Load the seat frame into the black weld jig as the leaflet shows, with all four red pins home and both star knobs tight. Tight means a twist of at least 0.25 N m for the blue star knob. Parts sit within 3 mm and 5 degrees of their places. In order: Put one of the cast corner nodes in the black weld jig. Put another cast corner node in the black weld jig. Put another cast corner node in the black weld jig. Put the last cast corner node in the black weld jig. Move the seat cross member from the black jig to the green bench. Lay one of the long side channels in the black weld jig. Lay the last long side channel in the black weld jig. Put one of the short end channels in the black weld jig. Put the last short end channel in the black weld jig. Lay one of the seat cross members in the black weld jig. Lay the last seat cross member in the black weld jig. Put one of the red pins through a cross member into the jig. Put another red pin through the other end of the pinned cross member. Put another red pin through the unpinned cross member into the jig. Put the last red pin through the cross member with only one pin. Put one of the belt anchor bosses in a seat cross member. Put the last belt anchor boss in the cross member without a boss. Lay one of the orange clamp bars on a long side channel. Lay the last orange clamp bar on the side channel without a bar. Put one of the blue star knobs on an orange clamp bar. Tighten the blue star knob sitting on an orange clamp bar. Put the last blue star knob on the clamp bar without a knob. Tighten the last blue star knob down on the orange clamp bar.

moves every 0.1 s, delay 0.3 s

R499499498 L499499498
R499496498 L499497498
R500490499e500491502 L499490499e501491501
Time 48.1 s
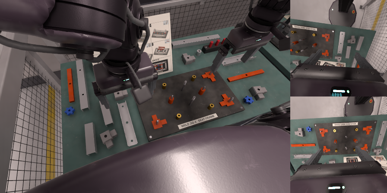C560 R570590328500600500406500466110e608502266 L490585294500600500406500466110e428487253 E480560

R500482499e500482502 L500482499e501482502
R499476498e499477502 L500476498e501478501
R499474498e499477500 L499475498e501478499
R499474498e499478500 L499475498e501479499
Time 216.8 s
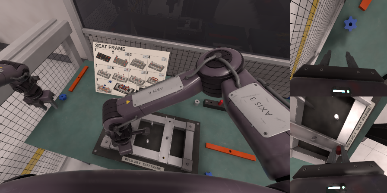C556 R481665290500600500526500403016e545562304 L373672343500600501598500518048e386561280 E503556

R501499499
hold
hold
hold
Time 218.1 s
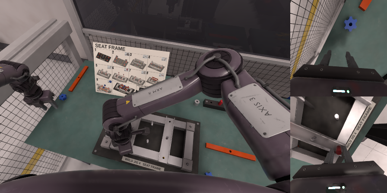C556 R481665290500600500526500403029e545562304 L373672343500600501598500518048e386561280 E503556

R505482501
R512485504
R523490509
R534494515
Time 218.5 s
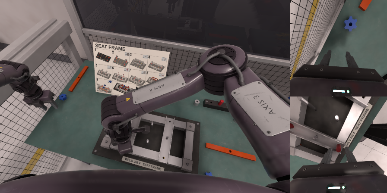C556 R482659291500600500526500403042e547559305 L373672343500600501598500518048e386561280 E503556

R543497520
R548498522e543488499
R549499522e542487496
R549499523
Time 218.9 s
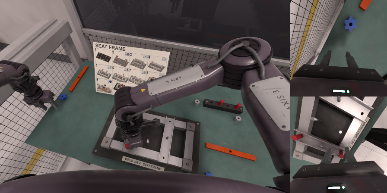C556 R495656297500600500526500403042e561555306 L373672343500600501598500518048e386561280 E503556

R550500523
R550500523
R551501523
R550501523e532493485
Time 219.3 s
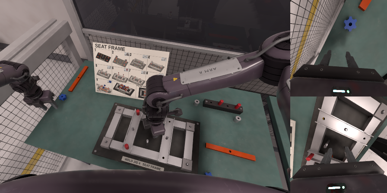C556 R519656309500600500526500403042e580550302 L372672343500600501598500518048e386561280 E503556

R550501523e528492485
R550501523e527493484
R550501523e524501484
R550502523e524507483
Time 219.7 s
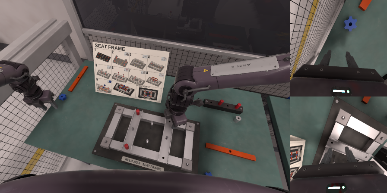C556 R538657318500600500526500403042e596547295 L372671343500600501598500518048e385561280 E503556

R550502523
R550502523
R549502523
R550502523
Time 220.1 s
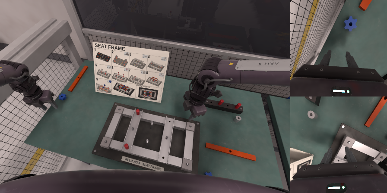C556 R559657329500600500526500403042e607548288 L372671343500600501598500518048e385561280 E503556

R550503523
R550504523
R549504522
R548504521e495512506
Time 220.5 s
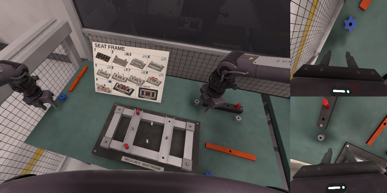C556 R581658340500600500526500403042e611548284 L372671343500600501598500518048e385561280 E503556

R542505520e492518507
R535506515
R524506510
R515504506
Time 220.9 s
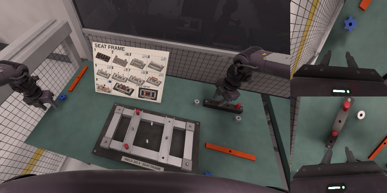C556 R601661350500600500526500403042e609553285 L372671343500600501598500518048e385561280 E503556

R506501502
hold
hold
hold
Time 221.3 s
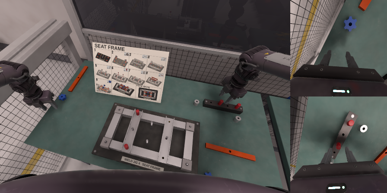C556 R609663353500600500526500403042e607556287 L372671343500600501598500518048e385561279 E503556

hold
hold
R500500498
hold
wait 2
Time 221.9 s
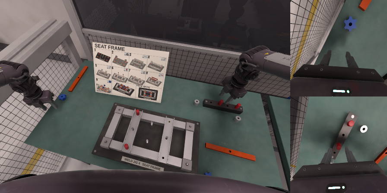C556 R608663353500600500526500403042e607556287 L372671343500600501598500518048e385561280 E503556

R500504498
R500509499500500501500
R500514499
R500517499
R500514498
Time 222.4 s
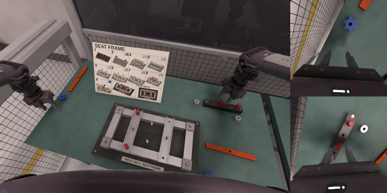C556 R608666353500600500526500403042e606557288 L372671343500600501598500518048e385561280 E503556

R500509498
R500504499
R500501498
hold
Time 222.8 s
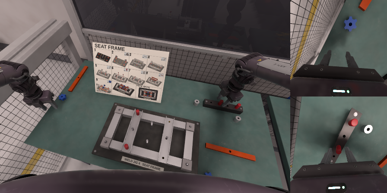C556 R608672353500600500526500403042e604561289 L372671343500600501598500518048e385561280 E503556

R501499498500500500460
R501499498500500500460
R500500498500500500460
hold
R500499498500500500469
